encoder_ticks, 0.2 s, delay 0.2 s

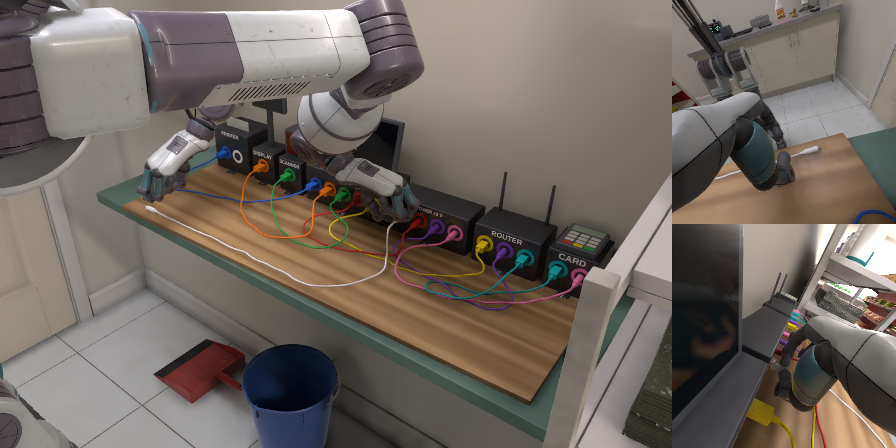R joints 97 18 -128 80 -118 95 -19, 742 -209 57, 20 -25 -95, 6 -96 27, 0, tips 26 45 133, 32 69 137, 9 56 78. L joints 91 43 -113 97 -73 93 66, 489 268 67, -5 28 -96, 99 14 -1, 14, tips 24 -34 133, 26 -83 135, 9 -54 92. Torso joints 557. Base. Camera -223 -839 730, 66 55 -51, 64 -77 0
3150,2252,593,2962,704,3134,1831,0,26,45,133,32,69,137,9,56,78,3083,2535,766,3148,1219,3110,2793,14,24,-34,133,26,-83,135,9,-54,92,557,0,0,2048

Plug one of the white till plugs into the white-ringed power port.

3145,2242,594,2933,704,3124,1811,0,30,70,118,33,44,118,9,56,78,3082,2533,766,3144,1220,3111,2792,15,23,-33,133,25,-83,136,9,-55,92,557,0,0,2048
